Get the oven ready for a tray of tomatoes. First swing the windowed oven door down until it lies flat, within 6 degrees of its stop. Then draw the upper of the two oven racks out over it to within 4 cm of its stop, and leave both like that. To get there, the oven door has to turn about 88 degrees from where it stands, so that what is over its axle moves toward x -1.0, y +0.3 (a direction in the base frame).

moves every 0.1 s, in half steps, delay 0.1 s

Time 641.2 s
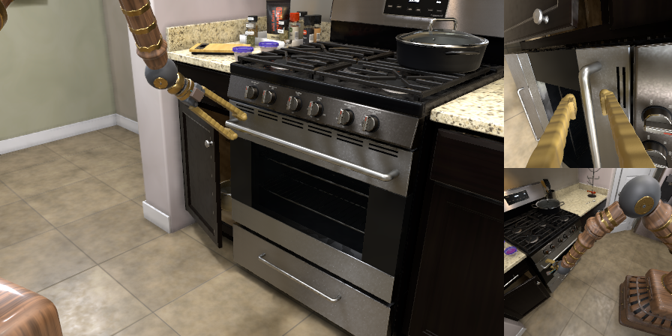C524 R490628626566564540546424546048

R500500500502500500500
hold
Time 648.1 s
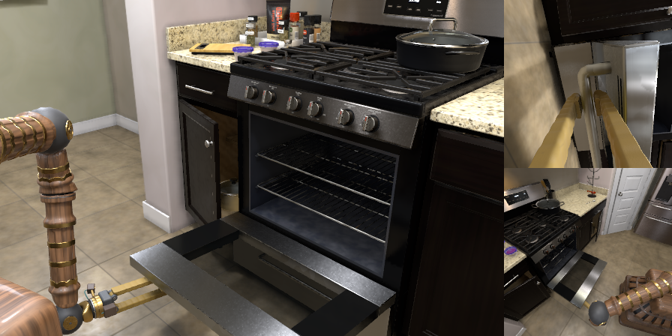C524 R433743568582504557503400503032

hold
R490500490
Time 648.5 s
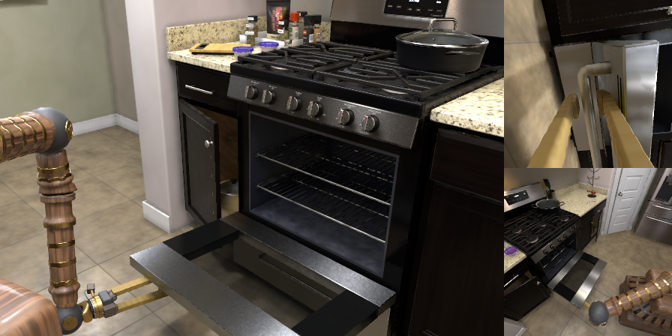C524 R432743567582504557503400503036

R442504444
R431500430
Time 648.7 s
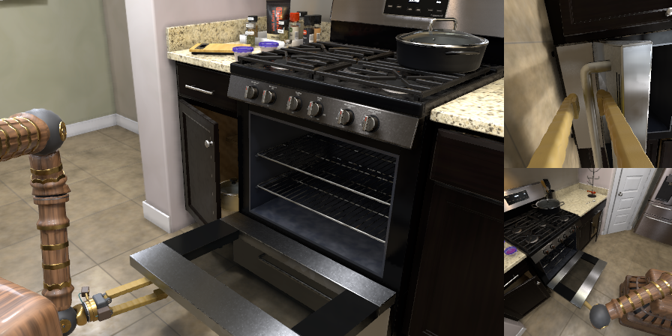C524 R428744563582505557503400504036

R424498425
R434472433500502500500
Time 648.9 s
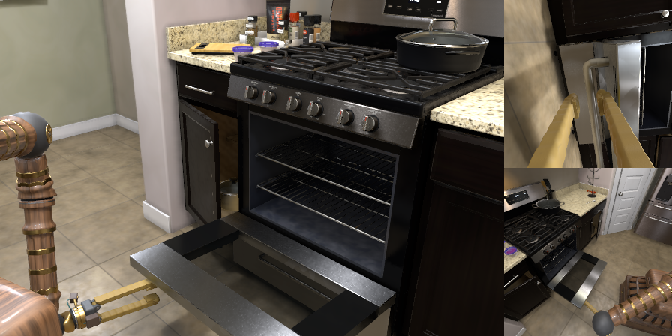C524 R421744556582505557504400504036

R454434452
R475402474
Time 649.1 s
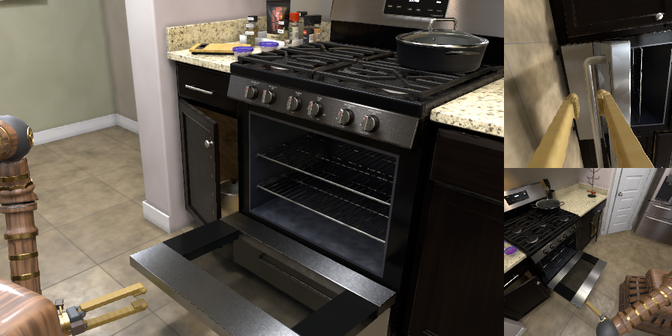C524 R413742549582505557504400504036

R492390489
R511386502502502500500
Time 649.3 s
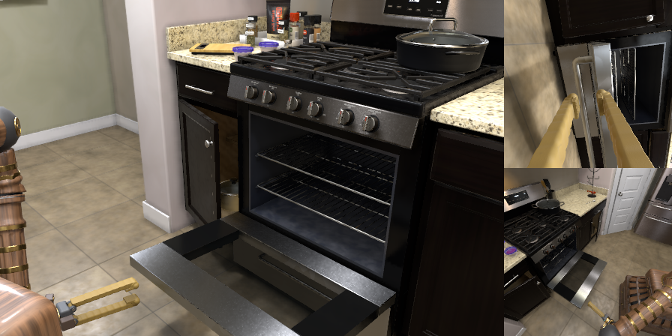C524 R410732545582506557504400504036

R528390509502500500500
R550398515
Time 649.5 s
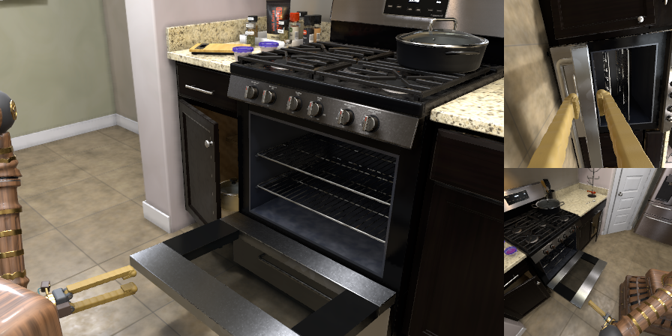C524 R411720545582506558505400504036

R567410520502498498500
R581424521
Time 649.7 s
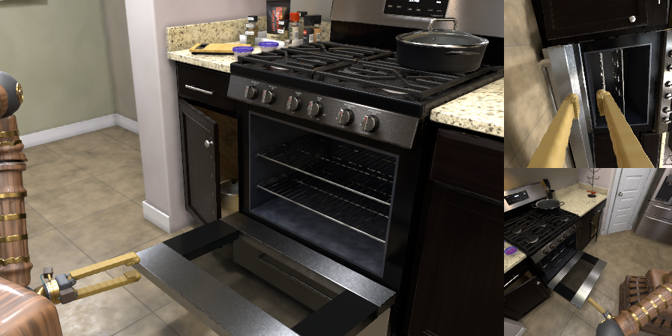C524 R417707547581507558505400504036

R590434523502496498500
R597444526
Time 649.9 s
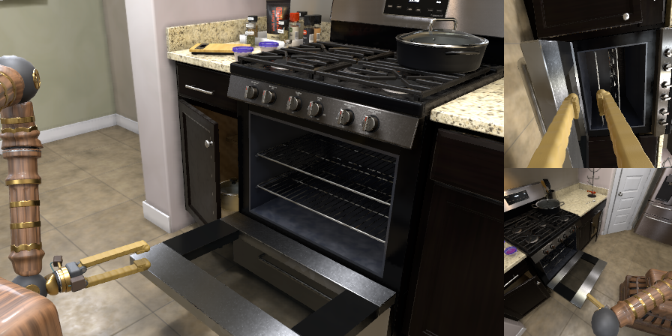C524 R424701549581507559505400505036

R601452525502496498500
R601458527
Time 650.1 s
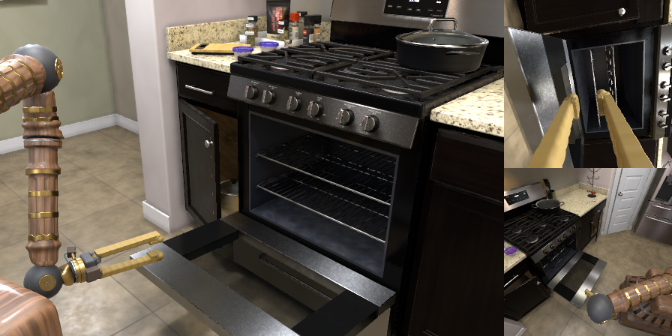C524 R434695551580506560505400505036

R603462525502496500500
R605462526502496500500
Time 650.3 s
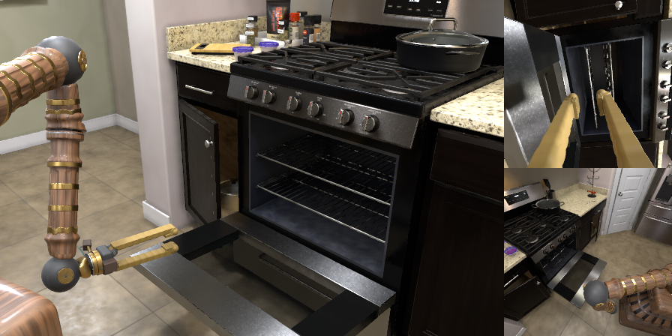C524 R445691554579506560504400504036

R605466526500494500500
R605464528
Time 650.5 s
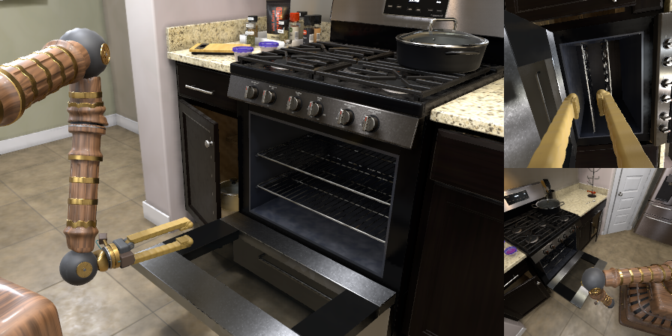C524 R456687557579506561504400504036

R605464526502496500500
R603464527502496500500
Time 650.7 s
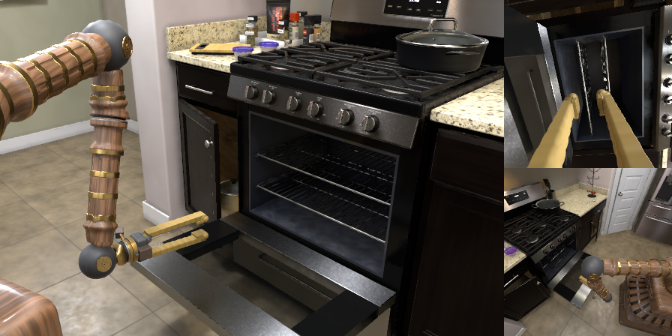C524 R467683560578506563504400504036

R603466527500494500500
R603464527
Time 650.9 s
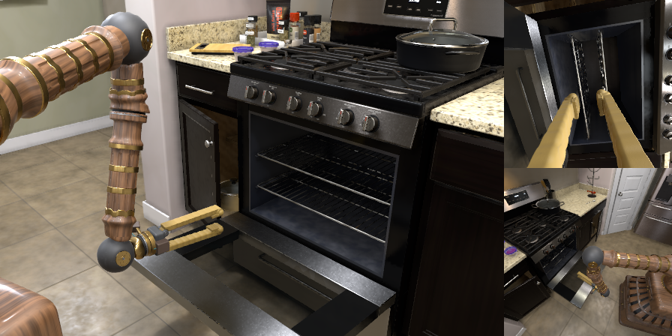C524 R479679562577505564504400503036

R605466528500496500500
R604466531500496500500
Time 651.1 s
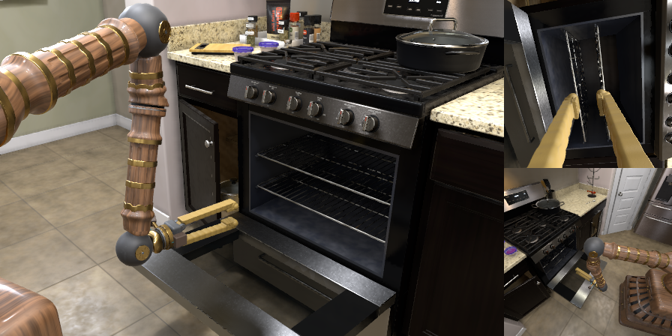C524 R490676565576505565504400504036

R602468533500496500500
R601470537500496500500
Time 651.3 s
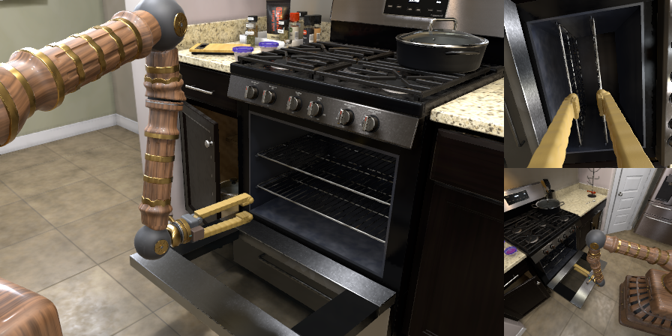C524 R501672568575505566504400503036

R602472541500494500500
R599476546
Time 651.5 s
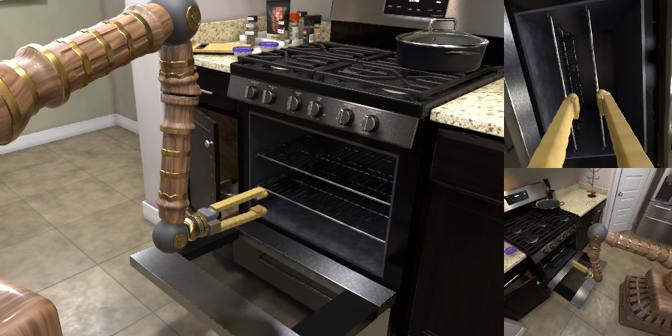C524 R515668573574504567503400503036

R598478552498496502500
R593482559498496502500
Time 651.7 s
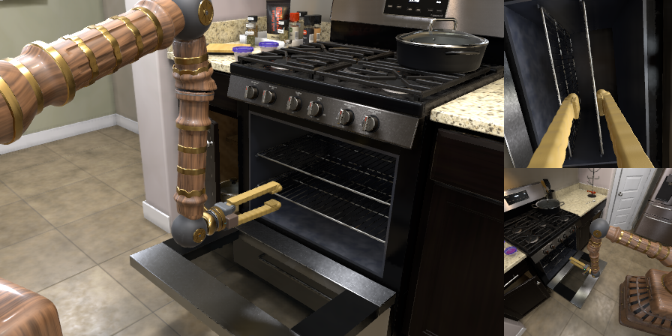C524 R523666577573504568503400503036

R592486564500496502500
R584492565
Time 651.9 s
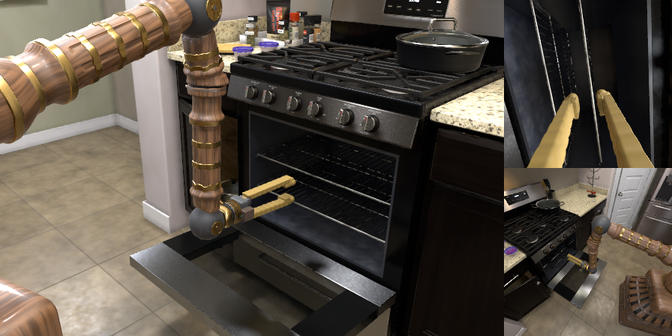C524 R536664585572505569503400503036

R573496563498498500500
R560498558
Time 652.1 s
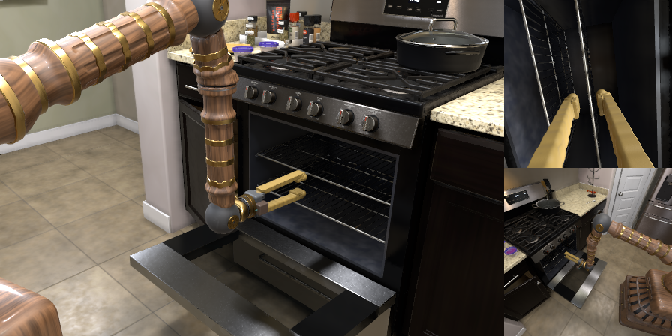C524 R543663590572504569503400503036

R548500550
R536500540
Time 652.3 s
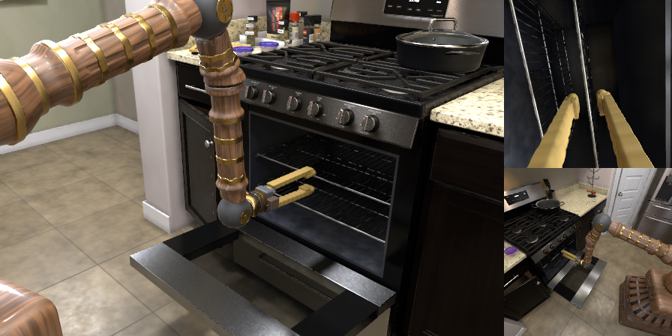C524 R550663596572505570503400504036

R526502528
R513502516
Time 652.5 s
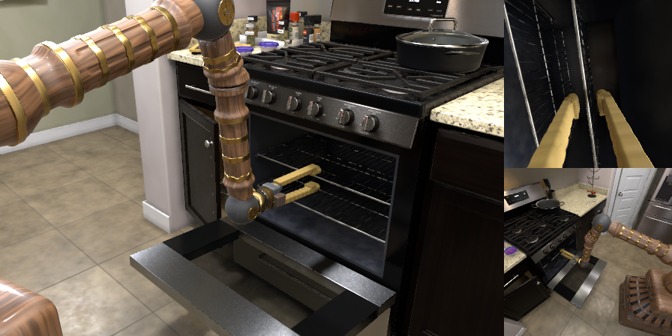C524 R554663600572505570503400504036

R505500507
hold
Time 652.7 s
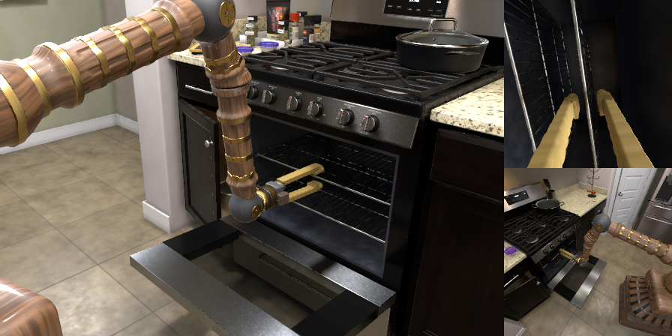C524 R556663602571505570503400504036

hold
hold
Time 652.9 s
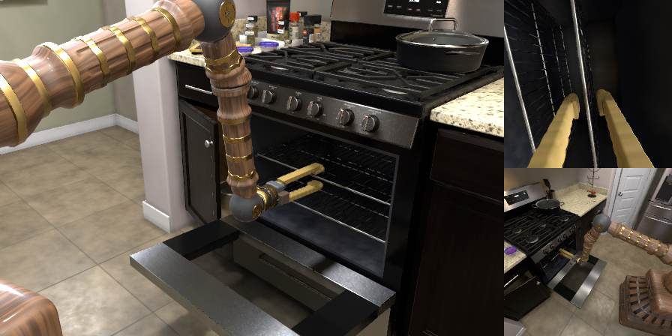C524 R556663602571505570504400504036

hold
R498500500
R496500501
hold
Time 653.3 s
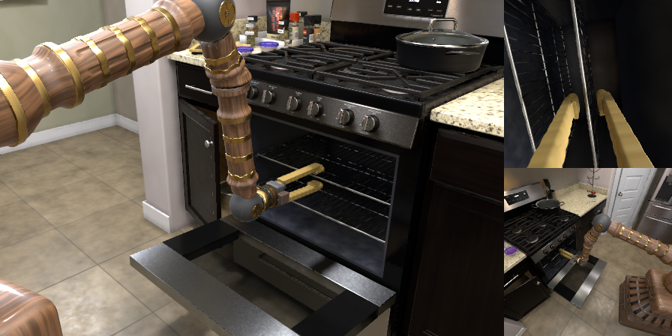C524 R556663602571505570504400504036

hold
R502500500500500500464
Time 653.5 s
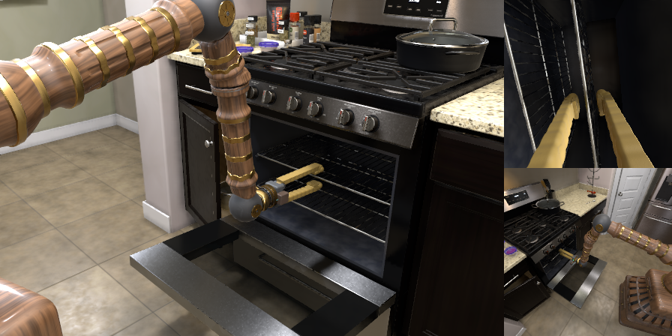C524 R556663603571505570504400504036

R505500505
R510502510
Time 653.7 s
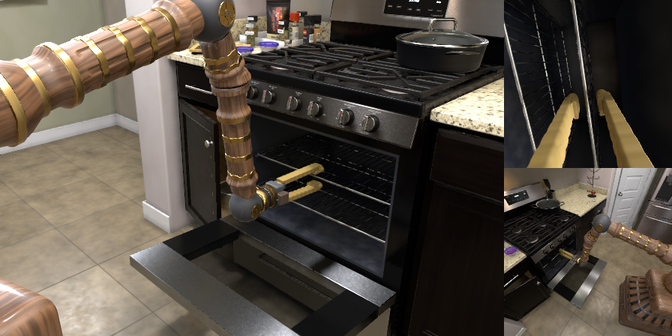C524 R556663603571505570504400504036

R508502511
R505500507
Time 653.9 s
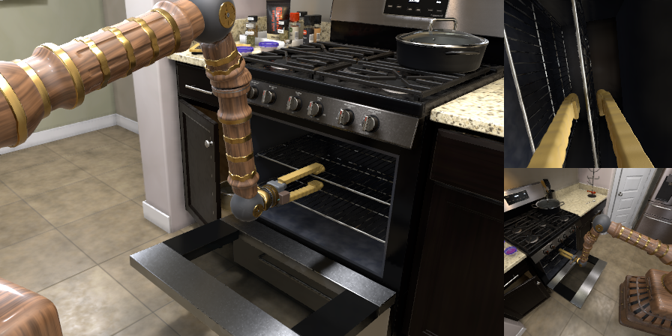C524 R557664604571505570504400504031

hold
hold
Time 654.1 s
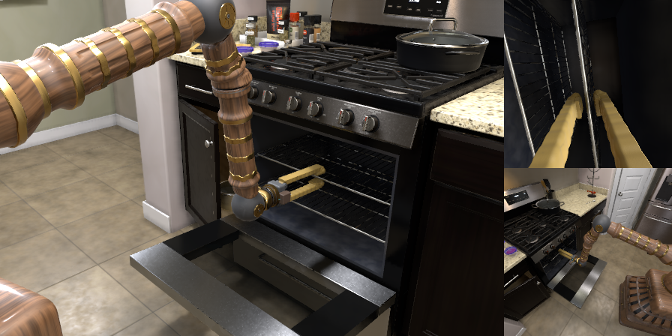C524 R558664605571505570504400504019

hold
hold
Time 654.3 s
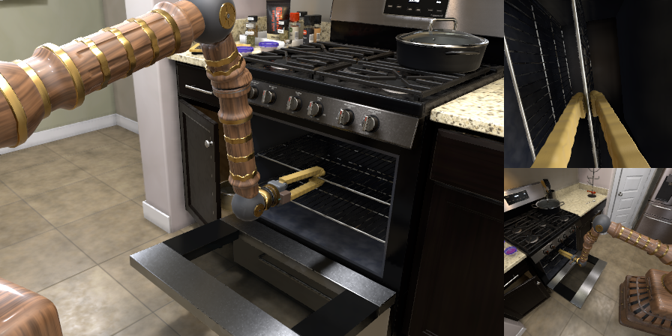C524 R558664605571505570504400504007

hold
R500500498
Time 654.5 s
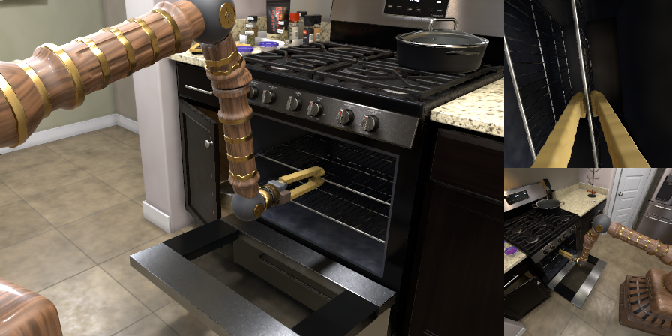C524 R558664605571505570504400504007

R492500491
R482500481
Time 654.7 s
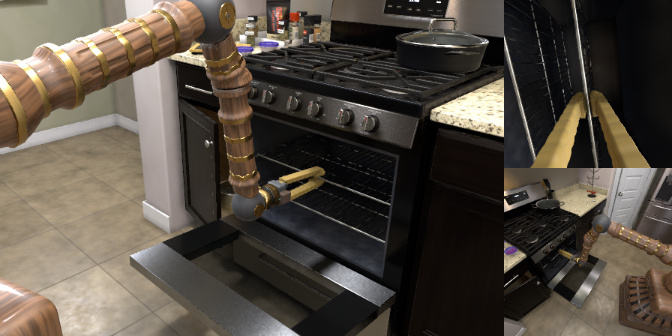C524 R558664604571505570504400504006

R466500464
R452500450
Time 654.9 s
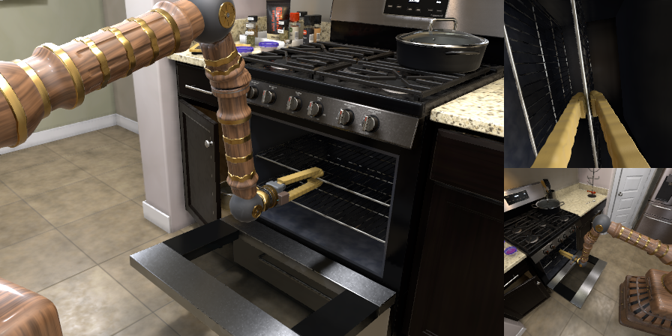C524 R556664602571505570504400503006

R439500439
R434500431
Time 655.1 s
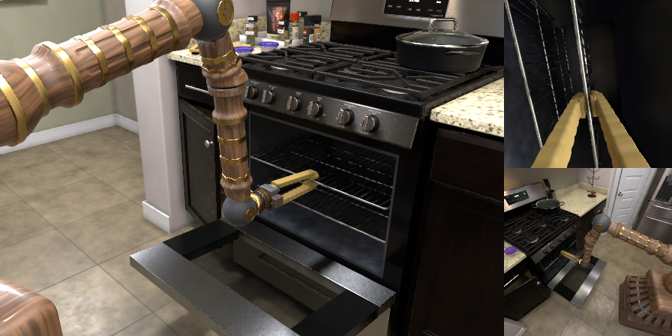C524 R548664595571505570503400503006

R429500428
R429500426
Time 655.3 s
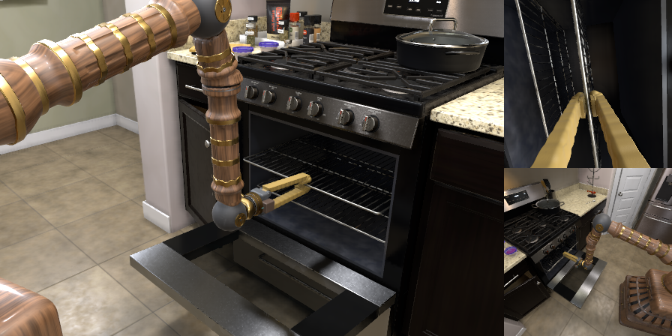C524 R543664590571505570503400503006

R429500426
R429500428
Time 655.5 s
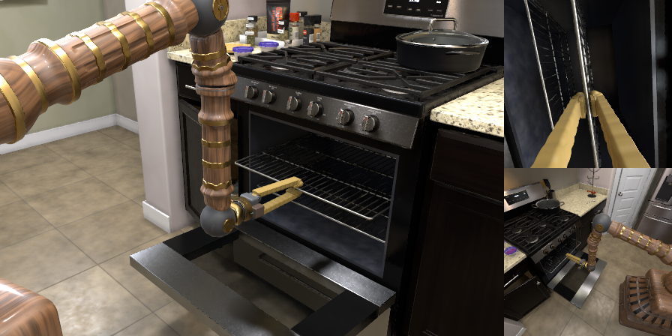C524 R535664583571505570503400503006

R429500428
R429500428
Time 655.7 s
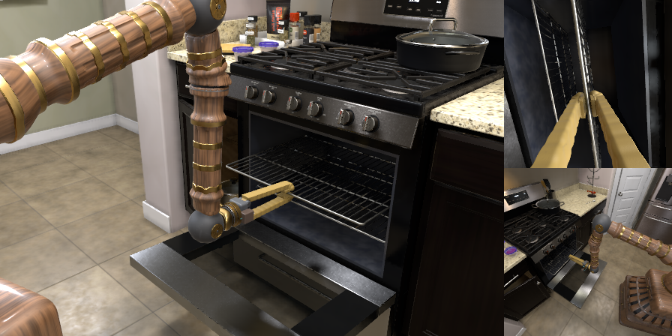C524 R528664575571505570503400503006

R437500437
R447500447
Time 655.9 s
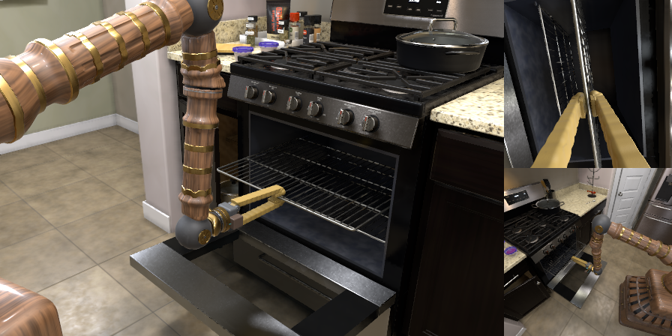C524 R521664568571505570503400503006

R460500461
R472500471
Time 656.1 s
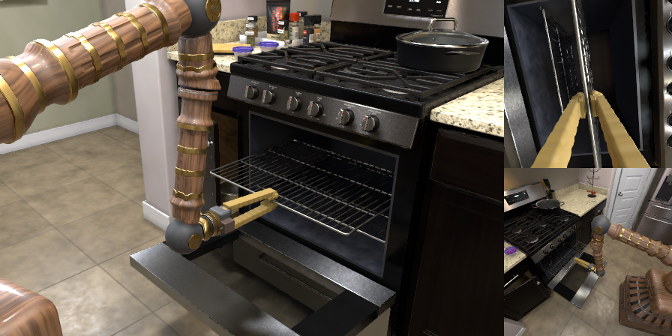C524 R516664563571505570504400503006

R484500483
hold
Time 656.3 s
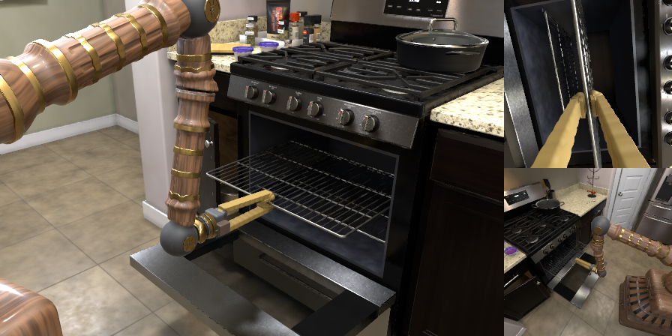C524 R514664561571505570504400503006

hold
R500500500500500500500
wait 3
R500500500500500500530
hold
hold
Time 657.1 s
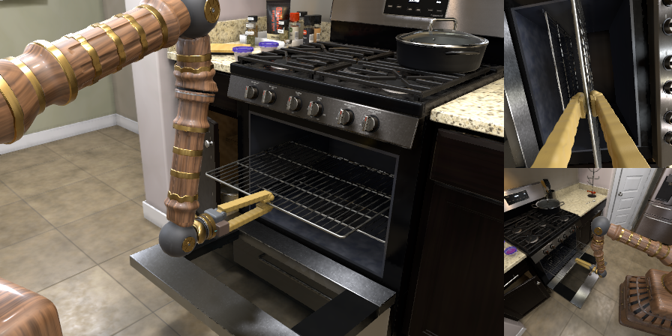C524 R514664561571505570504400503006

hold
hold
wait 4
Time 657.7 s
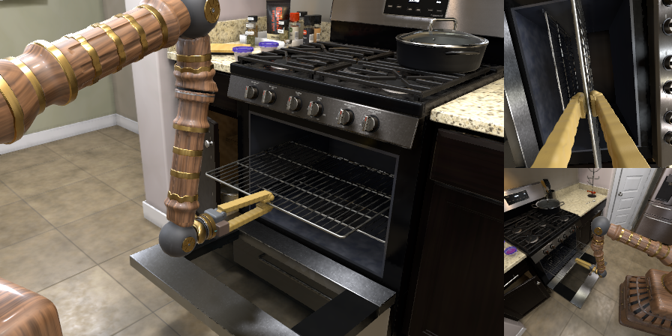C524 R514664561571505570504400503007

R500498500
hold
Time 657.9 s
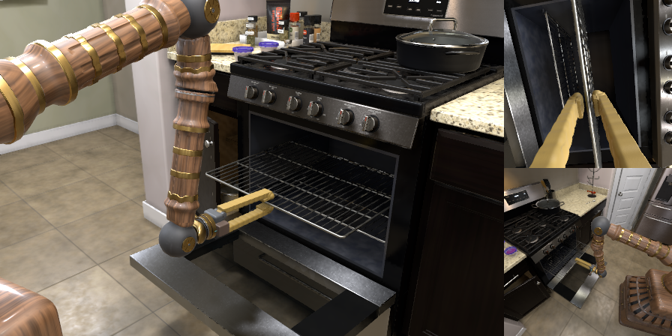C524 R514664561571505570504400503022

hold
hold
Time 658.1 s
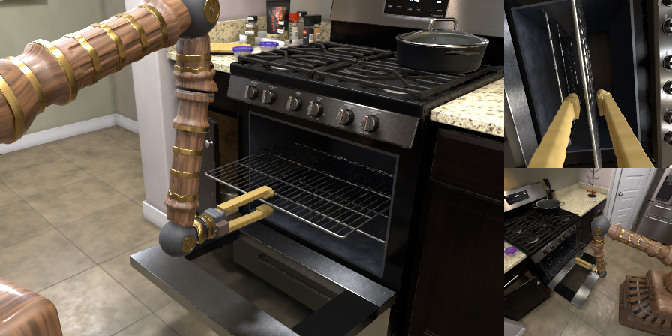C524 R514664561571505570504400503036

R487498486
R470498471
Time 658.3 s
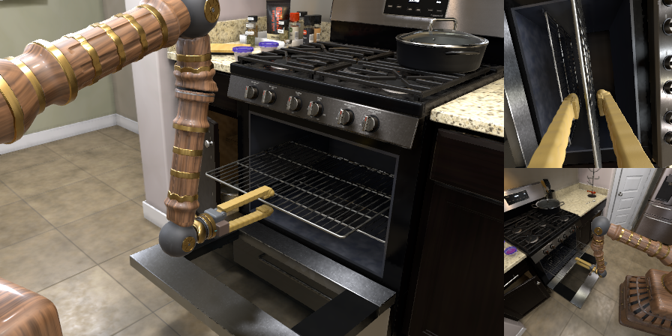C524 R513664561571505570504400503036

R452498452
R439496439500500500500
